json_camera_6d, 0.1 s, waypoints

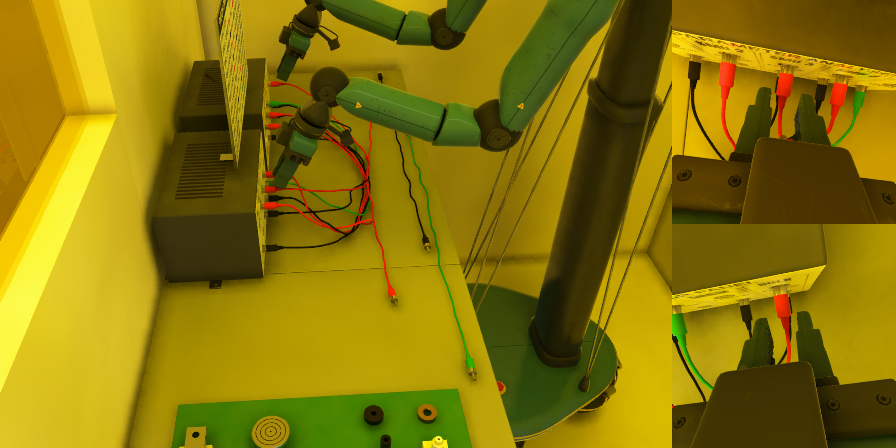R -138 -397 1707, -43 72 55, -5 -62 78, 24. L -113 -96 1331, -46 71 54, -6 -63 78, 24. Base. Camera 895, -2 -78 -62
{"right": {"position": [-0.138, -0.397, 1.707], "rotation": [-0.901, -0.307, -0.308, -0.053, -0.624, 0.780], "gripper": 0.024}, "left": {"position": [-0.113, -0.096, 1.331], "rotation": [-0.888, -0.325, -0.327, -0.057, -0.625, 0.778], "gripper": 0.024}, "base": [0.000, 0.000, 0.000]}

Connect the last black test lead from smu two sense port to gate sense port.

{"right": {"position": [-0.068, -0.414, 1.698], "rotation": [-0.876, -0.345, -0.337, -0.053, -0.625, 0.779], "gripper": 0.024}, "left": {"position": [-0.042, -0.114, 1.321], "rotation": [-0.875, -0.345, -0.339, -0.057, -0.622, 0.781], "gripper": 0.024}, "base": [0.000, 0.000, 0.000]}
